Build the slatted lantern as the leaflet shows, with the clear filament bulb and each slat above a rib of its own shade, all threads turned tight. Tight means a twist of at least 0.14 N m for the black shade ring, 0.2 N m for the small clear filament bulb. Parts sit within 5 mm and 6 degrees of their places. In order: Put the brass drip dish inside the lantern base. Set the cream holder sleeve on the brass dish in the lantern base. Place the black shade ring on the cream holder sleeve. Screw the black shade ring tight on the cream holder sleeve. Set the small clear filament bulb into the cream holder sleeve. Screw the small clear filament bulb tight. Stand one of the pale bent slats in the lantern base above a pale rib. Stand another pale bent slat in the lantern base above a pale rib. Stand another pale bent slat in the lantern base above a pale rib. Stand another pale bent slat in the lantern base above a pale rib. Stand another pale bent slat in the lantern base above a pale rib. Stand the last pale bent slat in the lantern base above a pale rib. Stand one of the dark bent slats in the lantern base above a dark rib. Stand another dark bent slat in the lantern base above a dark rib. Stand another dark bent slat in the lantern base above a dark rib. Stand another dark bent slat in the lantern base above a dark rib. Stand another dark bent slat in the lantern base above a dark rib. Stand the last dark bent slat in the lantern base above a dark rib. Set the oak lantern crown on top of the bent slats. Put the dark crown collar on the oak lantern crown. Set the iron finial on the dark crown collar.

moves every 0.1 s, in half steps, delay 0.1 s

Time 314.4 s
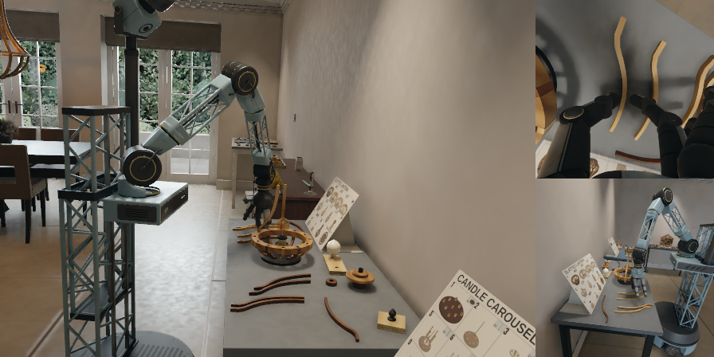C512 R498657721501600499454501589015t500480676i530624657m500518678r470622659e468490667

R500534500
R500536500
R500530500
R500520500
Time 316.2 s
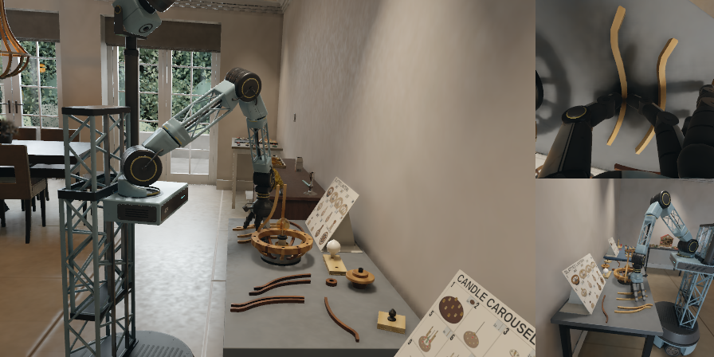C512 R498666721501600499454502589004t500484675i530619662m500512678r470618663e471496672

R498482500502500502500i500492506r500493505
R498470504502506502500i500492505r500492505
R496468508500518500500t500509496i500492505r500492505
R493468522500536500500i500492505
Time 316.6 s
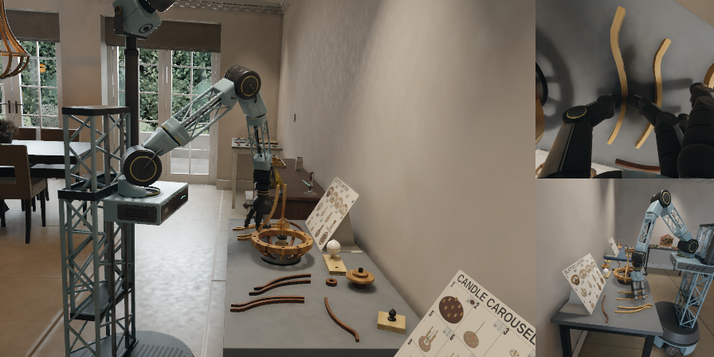C512 R498663721501600500455500590004t500484676i530611668m500512677r470609669e471494669

R487470534500554500500i500492505r500494503
R485476542500568502500i500492505
R482482551500574502500i500494503r500496502
R480488551500576500500r500496502
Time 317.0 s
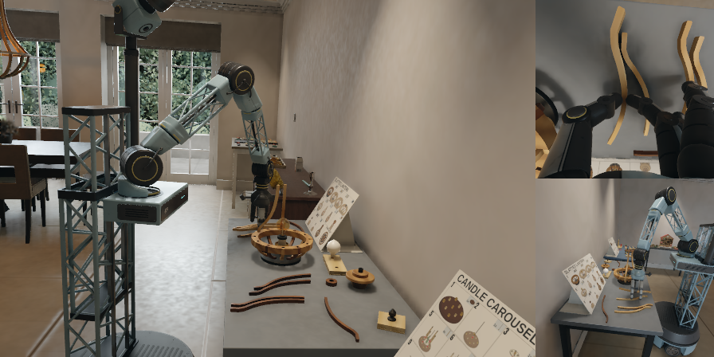C512 R495657728500600500490500600004t500484675i530601674m500512677r470601674e464490675

R482490551500576500500
R481494549500576500500i500498501r500497501
R483496547500576500500
R481496547500576500500i500498501r500497501
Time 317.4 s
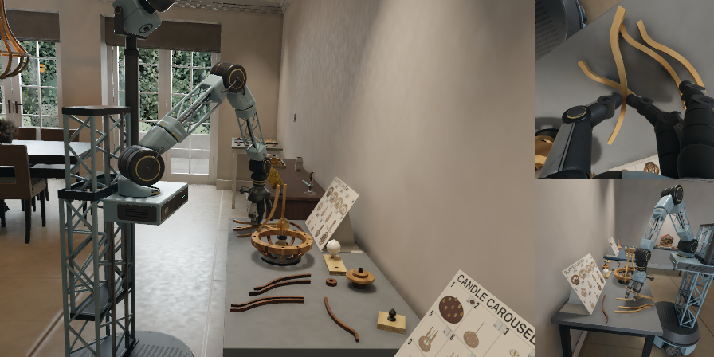C512 R491655740500600500551500586004t500484675i530597676m500512677r470597676e455489686

R481496547500576500500
R483498547500576500500
R483500549500576500500
R481500549500576500500
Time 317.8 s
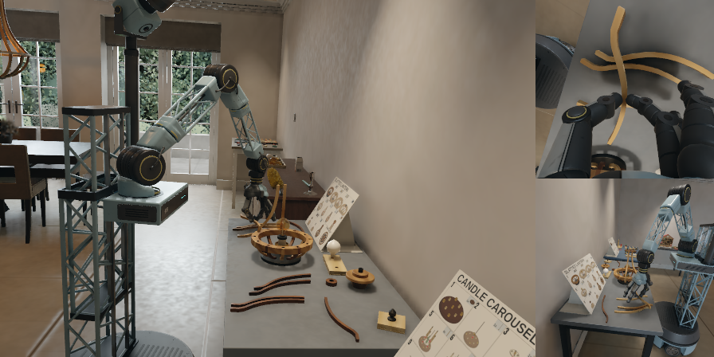C512 R487654750500600500589500546004t500484675i530596676m500512677r470595676e446491697

R481502547500576500500
R481504547500576498500
R483504549500576498500
R482504551500576500500
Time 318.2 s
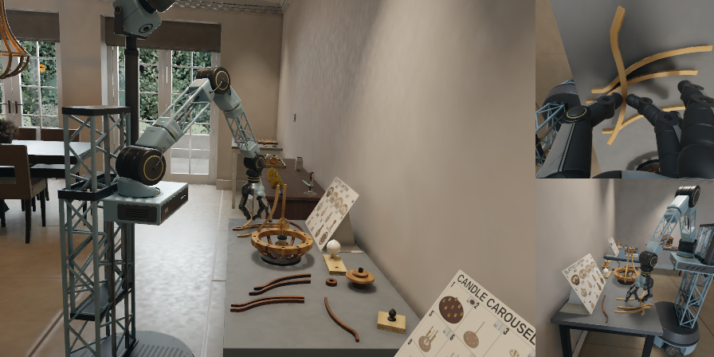C512 R483655760500600500600500491004t500484675i530596676m500512677r470595676e437494707

R481506549500576500500
R481512549500576500500
R482514551500576498500
R483520547502572498500
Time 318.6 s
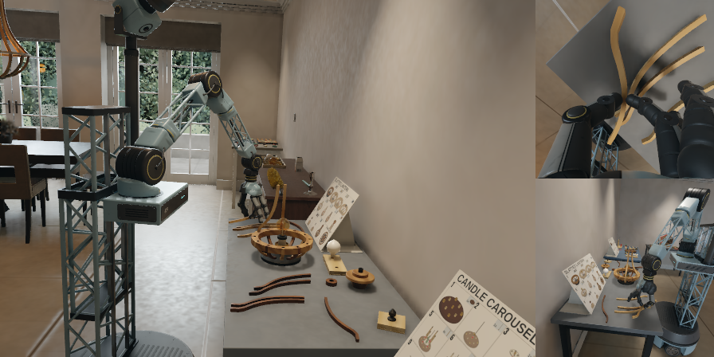C512 R479657771499600500579500439004t500484675i530596676m500512677r470594676e427499718

R485524540502562500500
R491528524500544500500
R496530514500526500500
R496528506500512500500
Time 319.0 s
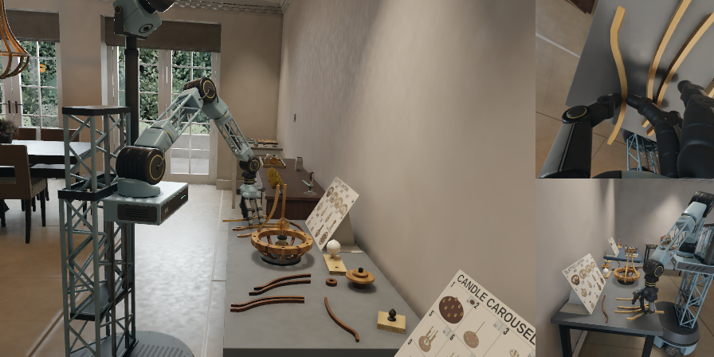C512 R477662778499600500549500413004t500484675i530596676m500512677r470594676e420506726

R498522500
R500512500
R500504500
R500500500502500500500
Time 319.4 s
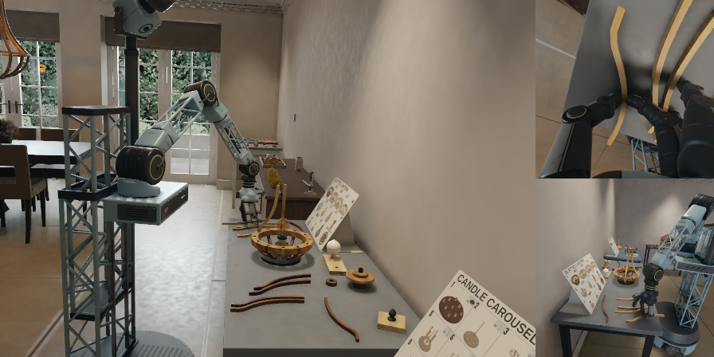C512 R476666779499600500547500411004t500484675i530596676m500512677r470594676e420510728

hold
hold
Rt500507497m500490496
R500502500t500502499m500497499
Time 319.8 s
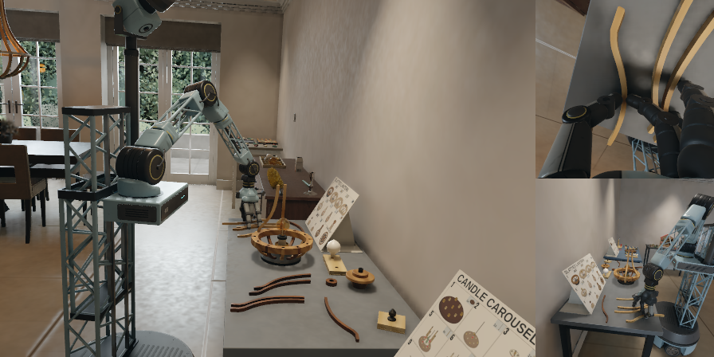C512 R476666779499600501546501411004t500484675i530596676m500512678r470594676e420509728

R500500498t500499500m500501500
R500496498
R500486500t500499500
R498472500500502500500t500499500m500500499
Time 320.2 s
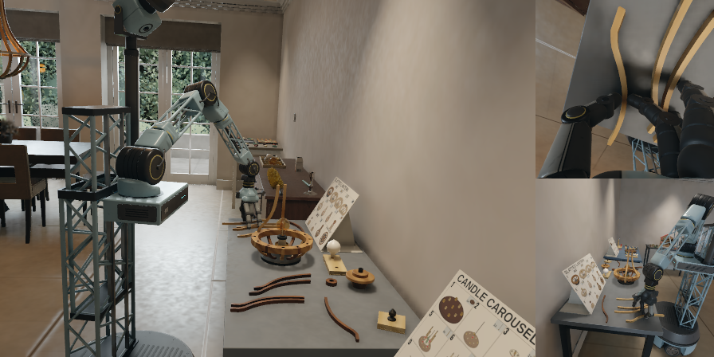C512 R476666779499600501546501411008t500483675i530596676m500514678r470594676e420509728

R486456496500506500500t500497500m500503500
R470446491498512500500t500493500i500512493m500507500r500513494
R443444484498524500500t500494500i500517490m500507500r500517491
R417454477500532500500i500520487m500505500r500520487
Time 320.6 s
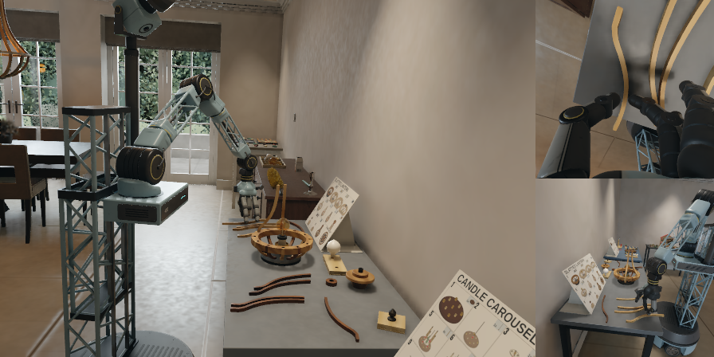C512 R472656778499600500540501409015t500479676i530601673m500518678r470601674e416503725

R401488473500536500500i500516489r500517487
R403522473500536500500i500512491r500513490
R425550480498530500500i500508494
R454556485498520500500i500505496r500505497
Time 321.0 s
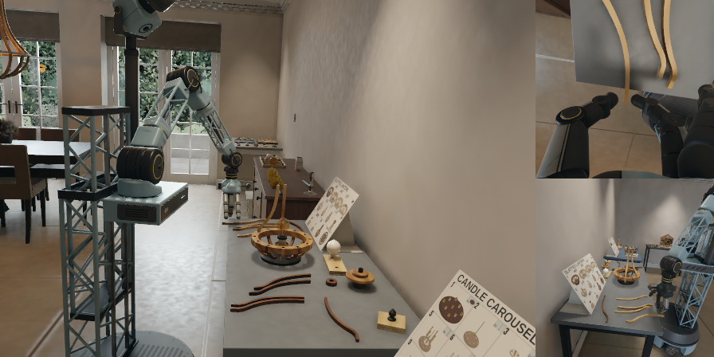C512 R452656773499600501516501401021t500476676i530621660m500521678r470621660e402496723

R478552493498510502500
R494544496i500501499r500501499
R500530500
R500518500r500502498
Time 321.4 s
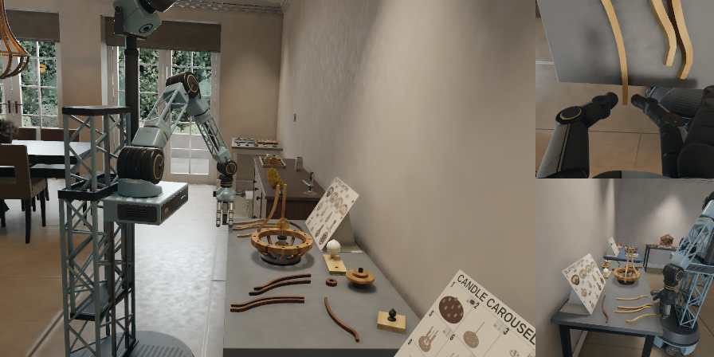C512 R448666771499600500509500400021t500476676i530624657m500521678r470623659e400501728

R500508500
R500504500r500504496
hold
hold
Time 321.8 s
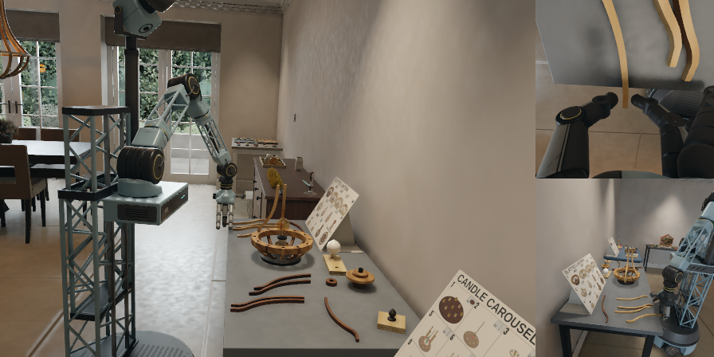C512 R448668771499600500509500400021t500476676i530624657m500521678r470622659e401503729

Rr500504496
Rr500503497
Rt500501500m500499500
Rt500504500m500496500
hold
Rt500504500m500496500
Rt500504500m500496500
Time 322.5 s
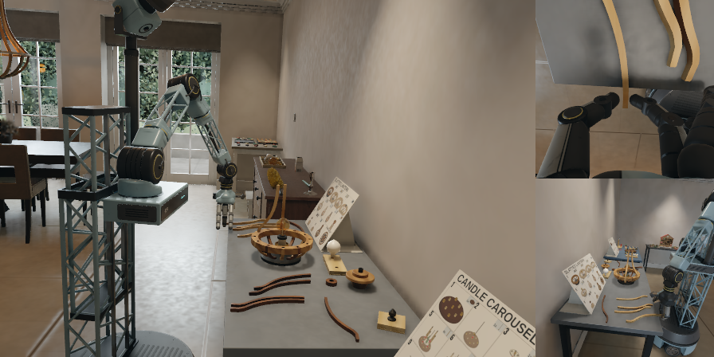C512 R448668772499600500509500400015t500479676i530624657m500518678r470621660e401503729

Rt500504500m500496500
Rt500504500m500496500
Rt500504500m500496500
Rt500504500m500496500
Rt500501499i500498502m500497498r500502498
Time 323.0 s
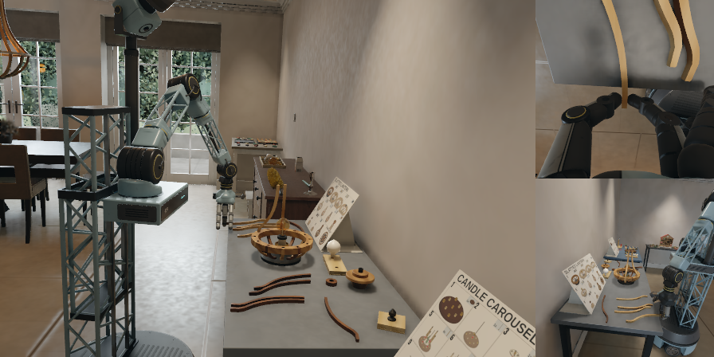C512 R448668772499600500509500400006t500484676i530624657m500514678r470621660e401503729

R500498498i500494505m500497498r500500499
R500490498i500493506r500499501
R502476500t500502499m500497499
R504462500i500495504r500501499
R506448500
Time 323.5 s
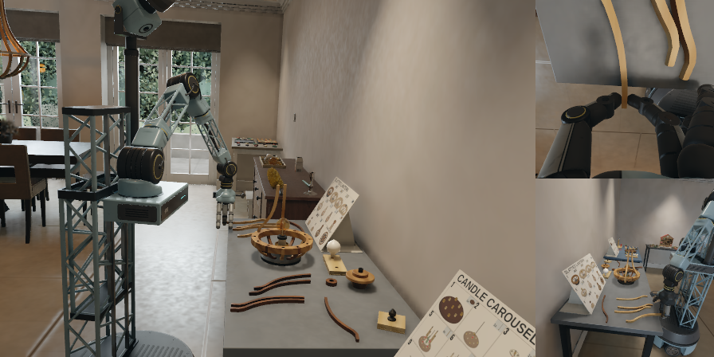C512 R448666771499600500509500400006t500484675i530618662m500513677r470618663e401501728

R512426502
R522408503i500498501r500498502
R536400503
R546400505500500500500
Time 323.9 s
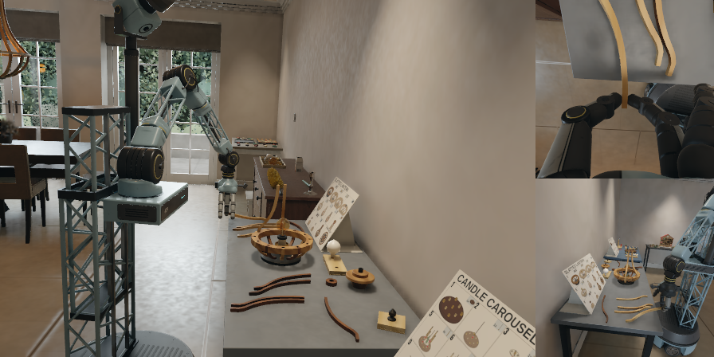C512 R451651772499600500509500400006t500484675i530615665m500513678r470618662e398493722

R556404506i500499501r500500499
R566410506e507476476
R576420508r500500499
R580428508500500500500r500497502
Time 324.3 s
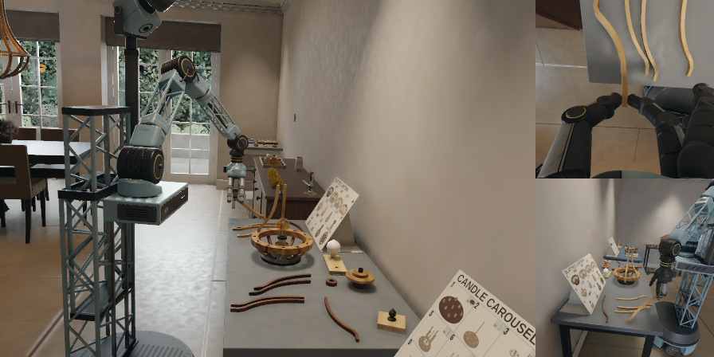C512 R462631773499600501509501400006t500484675i530614666m500513678r470616664e399485714

R586438507
R586446505500502500500
R576450488500508500500
R565450464500514500500
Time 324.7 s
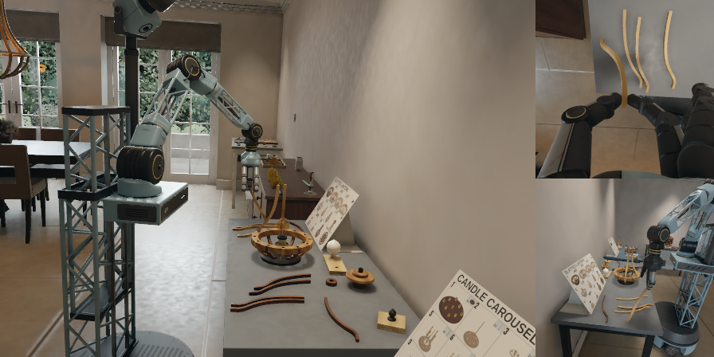C512 R480617774499600500509501400006t500484675i530613666m500513678r470614665e406485712

R560446434502522498500
R563444416500528498500
R565446402500532500500
R565448398500534500500
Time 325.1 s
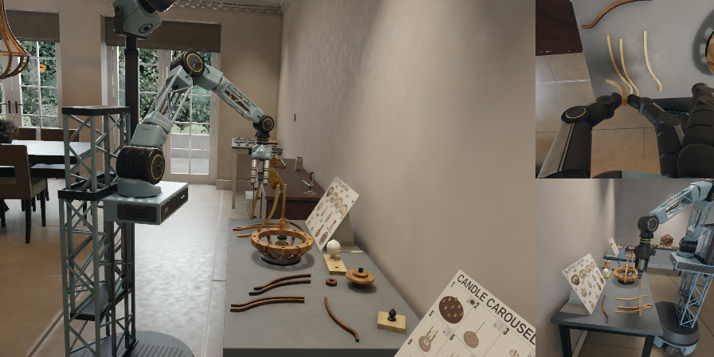C512 R493606762500600501494501400006t500484675i530613666m500513678r470613666e410480706

R561450396500536500500
R561452396498536500500
R559454396498536500500e513484470
R559456392498538500500e513486474
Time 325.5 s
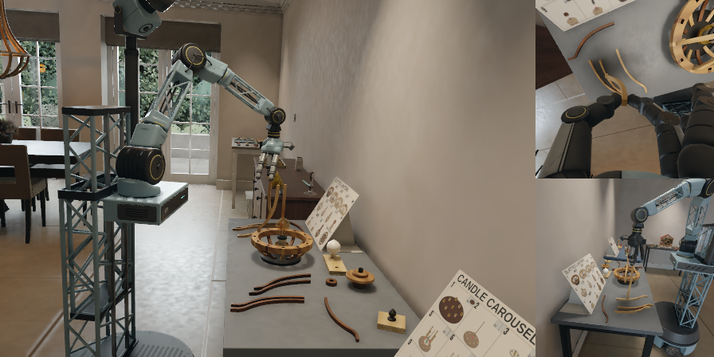C512 R507595741500600501469501405006t500484675i530613666m500513678r470613666e413474697

R557458392500538500500e517486471
R557460390500538500500e521488471
R555464388500538500500e521492473
R553464388498536500500
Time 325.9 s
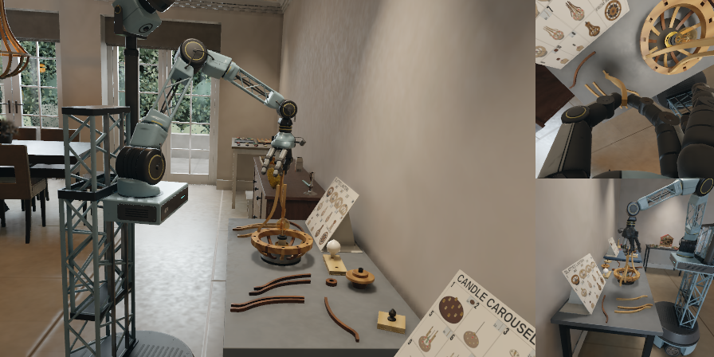C512 R519587718500600502444501417006t500484675i530613666m500513678r470613666e417471690

R551468386498536500500
R546474383500536500500
R538488383500532500500
R527500389498528500500
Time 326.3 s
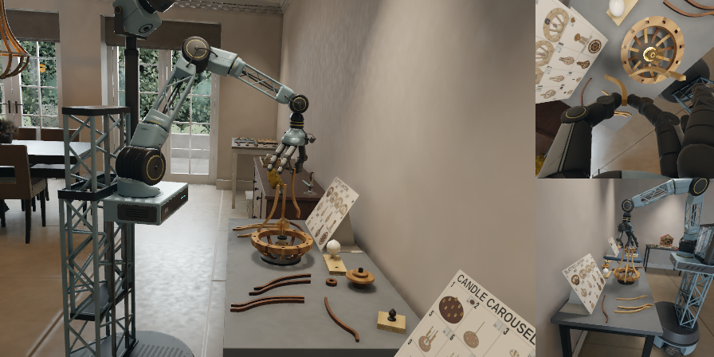C512 R530580694500600502424501435006t500484675i530613666m500513678r470613666e422470685

R511514418498522500500
R496524448498514500500
R489522472498508500500
R492514488
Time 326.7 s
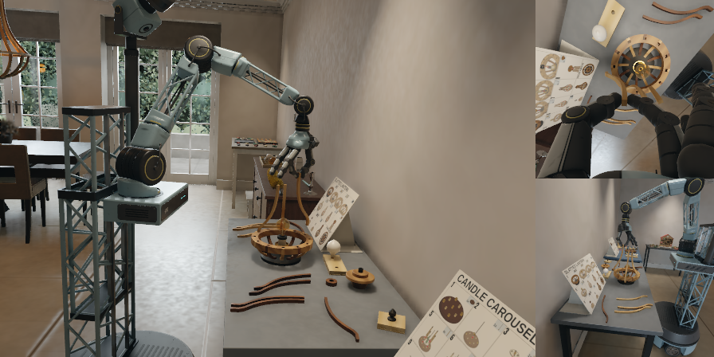C512 R533582676500600502414501449006t500484675i530613666m500513678r470613666e426470681

R496508496
hold
hold
hold
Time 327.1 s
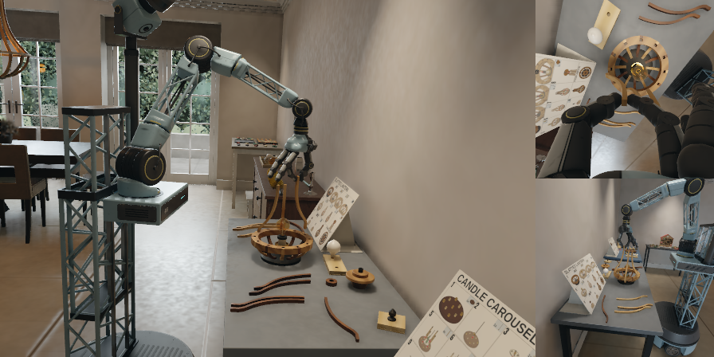C512 R532584674500600501413500450006t500484675i530613666m500513678r470613666e426470681

R496502498498500498500t500505499m500492498
R492504496496500496500t500509497i500497502m500486495r500496503
R484508494494498494500t500512495i500494504m500482492r500493505
R480510493492498494500i500493505r500492505
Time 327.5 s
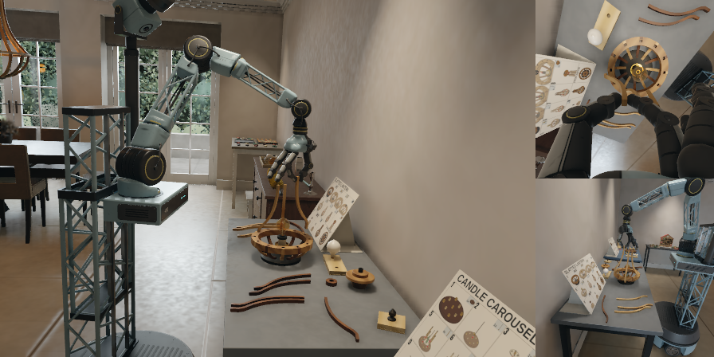C512 R531585674501600500413501450005t500484675i530613666m500512678r470613666e425469682

R482510495492500494500i500492505m500482492r500492505
R486508494492500494500r500492505
R490508494494500496500t500511496r500492504
R492508496i500497502
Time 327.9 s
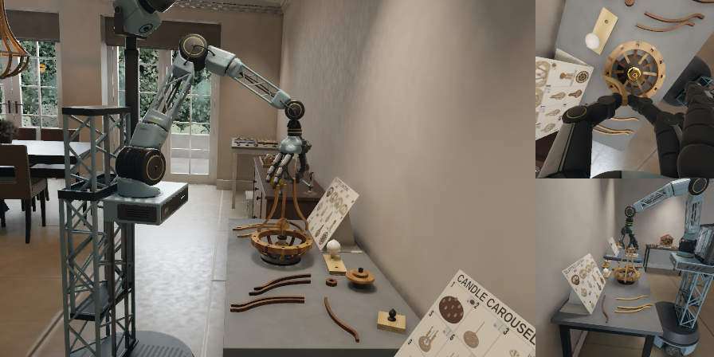C512 R528587673505600494414502449003t500485675i530604672m500512678r470603672e420468683

R496506498
Ri500497501r500497501
R500500498i500499500
R500500498
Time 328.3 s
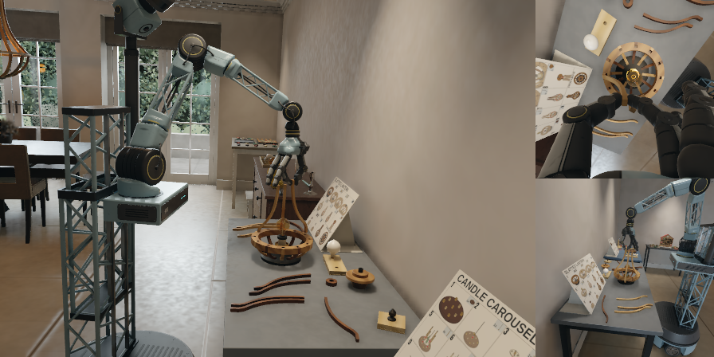C512 R526588672506600493414501449003t500485675i530600674m500512678r470596675e419468683

Ri500497501
hold
hold
R500500500500500502500i500497501
R500500500500500504500
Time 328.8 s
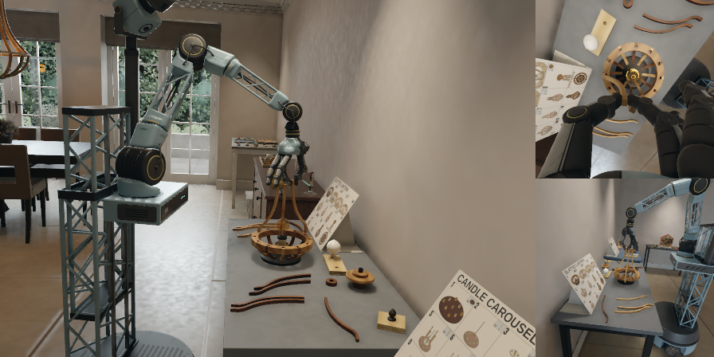C512 R526588672506600493414501449003t500485675i530597675m500512678r470595676e419468683

hold
hold
hold
hold
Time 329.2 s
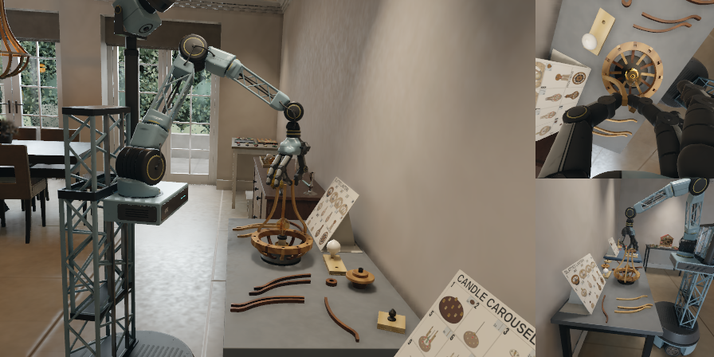C512 R526588672504600493414500449003t500485675i530595676m500512678r470595676e420469684

R500502500
R500504500
R500508500
R500510500
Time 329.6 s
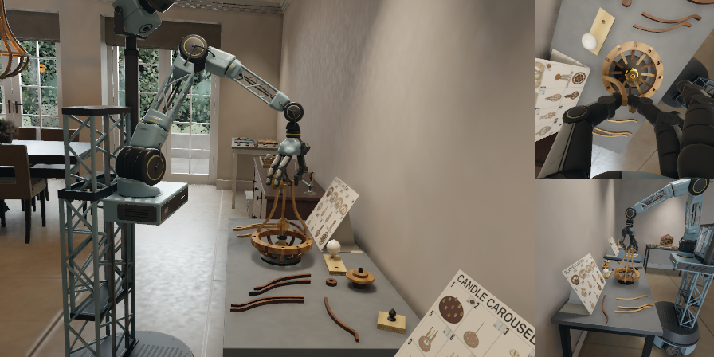C512 R527589672504600493414500449003t500485675i530595676m500512678r470595676e420469684

R500510500
R500508500
hold
R500502500498500500500
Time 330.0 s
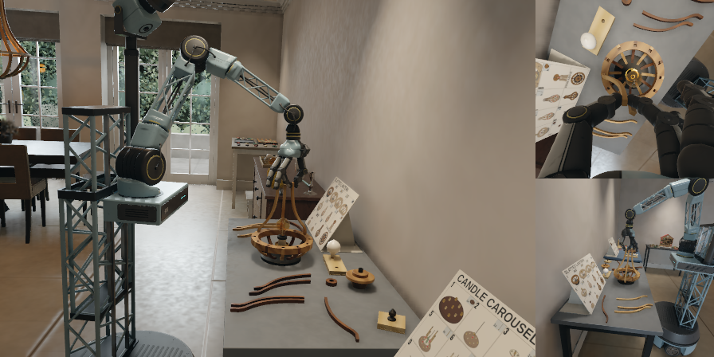C512 R527591672504600493414500449003t500485675i530595676m500512678r470595676e421469684

hold
hold
R500504498
R500510498
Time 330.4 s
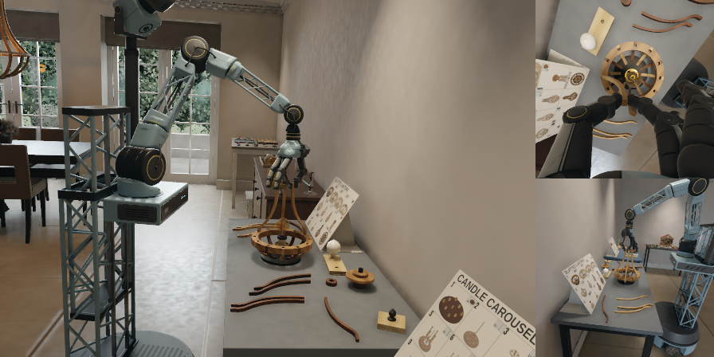C512 R527591672504600492414499449003t500485675i530595676m500512678r470595676e421470685

R500516500
R500514500
R500508498
hold
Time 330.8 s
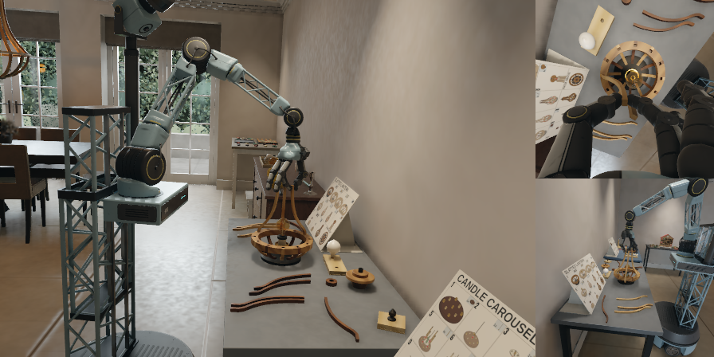C512 R527594672504600492414499449003t500485675i530595676m500512678r470595676e422471686

hold
R500500500
Rt500508497m500486494
Rt500503499m500495498
R500502500t500499500m500501500
hold
Rt500499500
Rt500499500m500500499
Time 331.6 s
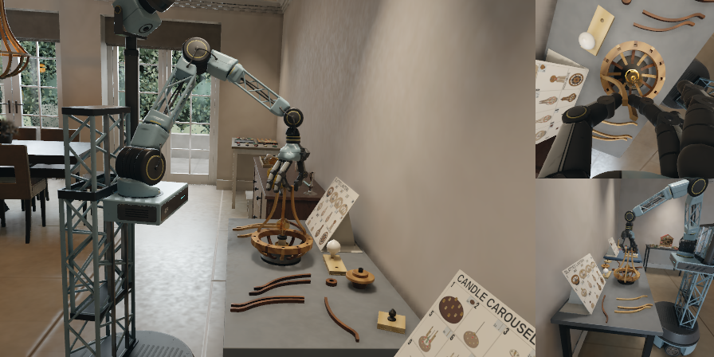C512 R527595672504600492414499449007t500484675i530595676m500514678r470595676e423471686

Rt500497500m500502500
Rt500494500i500510495m500506500r500510495
Rt500494500i500519489m500506500r500516491
Rt500499500i500520488m500502500r500517490
R500488498i500519488r500516490
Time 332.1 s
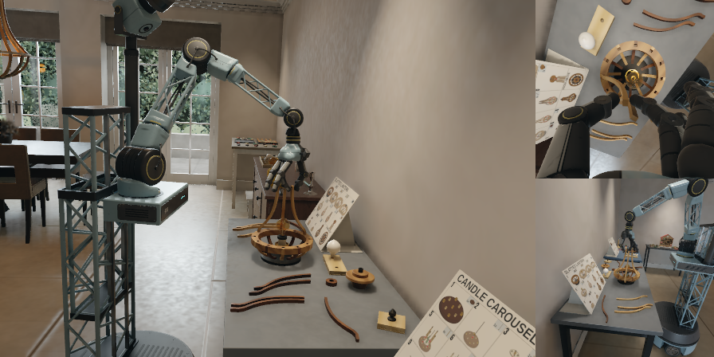C512 R527595672504600492414499449017t500478676i530607670m500519678r470606670e423471686

R500476498i500513491r500512492
R498462500i500508494r500510492
R498456504500496500500i500504497r500506495
R494458512500482500500r500504496
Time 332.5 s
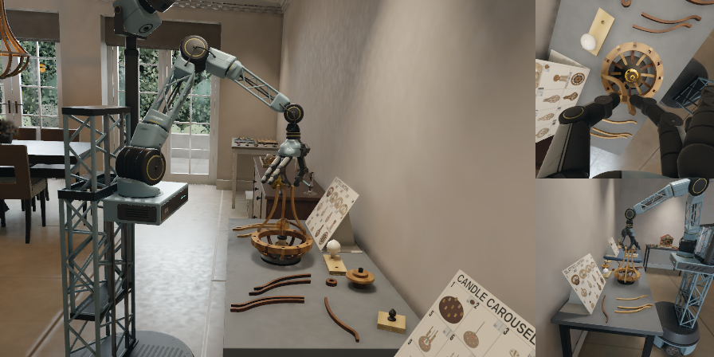C512 R527590672504600492414499449015t500480676i530623659m500518678r470620661e421469685

R491464520502462502500
R485470532502444502500i500501499r500501499
R481474541502432500500
R477484549500426500500i500502498e477478467
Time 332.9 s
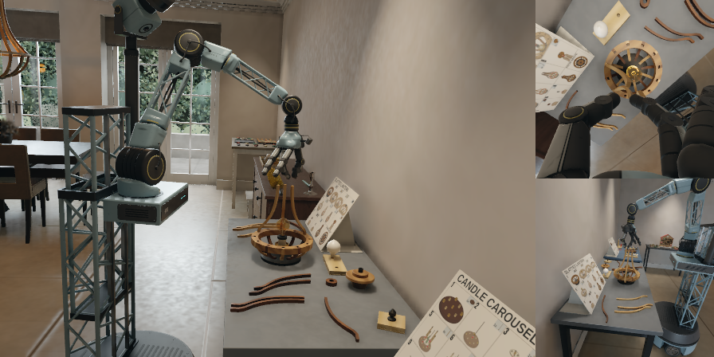C512 R524582677506600494434499425015t500480676i530623659m500518678r470625657e416465678

R476492551500426500500
R478502553500426502500
R478506551502426502500
R479512547502426502500i500503497
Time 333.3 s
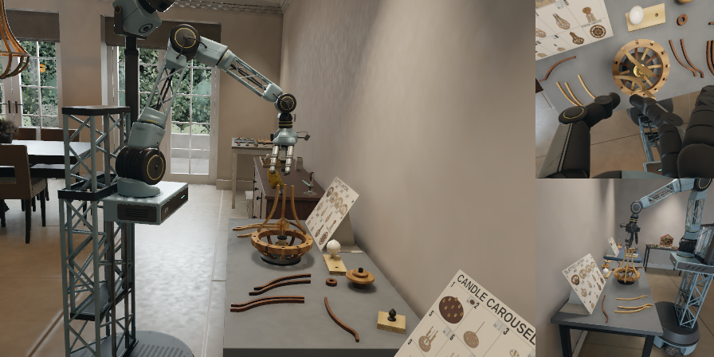C512 R519581688507600498483499402015t500480676i530623659m500518678r470625657e413461671

R477518547500426502500
R479522547500426502500
R479526545500424502500
R479528541500424500500
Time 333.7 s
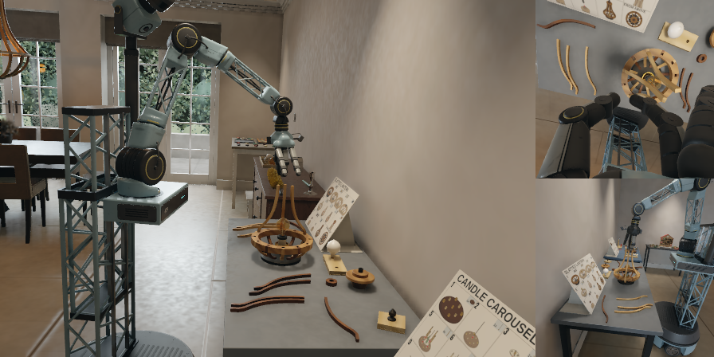C512 R515585698506600502536499407015t500480676i530622659m500518678r470625657e414460668

R479530541500426500500e512506506
R481534541500426502500
R483538541500426502500
R485538538500426502500
